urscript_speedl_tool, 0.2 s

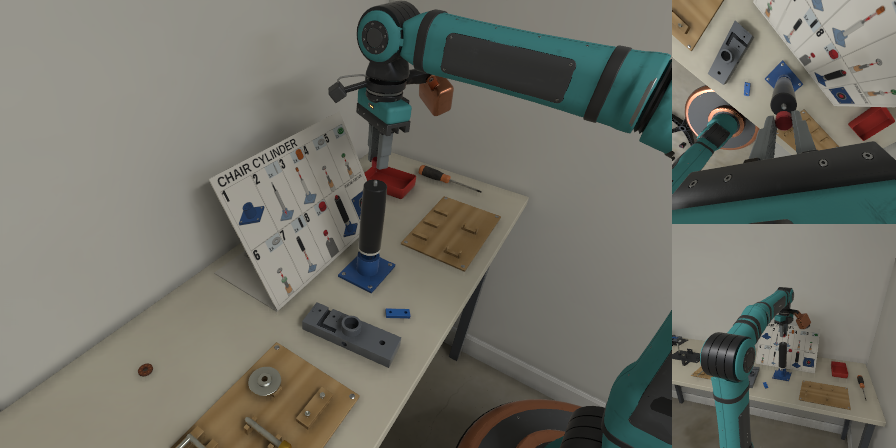R 90 380 718, 0 100 0, -42 0 91, 23. Base. Camera 1455, 2 60 80, 100 -3 0

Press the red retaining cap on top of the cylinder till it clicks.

speedl(in_tool([0.001, 0.000, 0.080, 0.00, 0.00, 0.00]), a=5)
rq_move(255)
set_base([0.000, 0.000, 0.00])
